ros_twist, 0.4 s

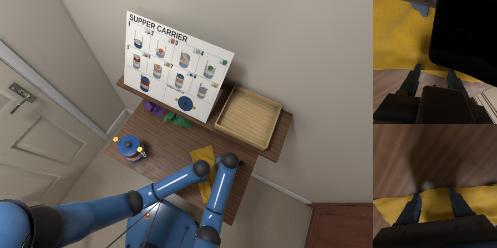R 531 -148 24, -3 3 -100, -73 -69 0, 60. L 452 -65 26, 2 -3 -100, -72 -69 0, 59. Base. Camera 293 -52 1037, 36 17 -92, 47 -88 2

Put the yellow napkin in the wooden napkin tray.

right_twist: {linear: {x: 0.001, y: -0.001, z: -0.017}, angular: {x: 0.00, y: 0.00, z: 0.00}}
right_gripper: {position: 0.060}
left_twist: {linear: {x: 0.001, y: 0.000, z: -0.018}, angular: {x: 0.00, y: 0.00, z: 0.00}}
left_gripper: {position: 0.059}
cmd_vel: {linear: {x: 0.000, y: 0.000}, angular: {z: 0.000}}
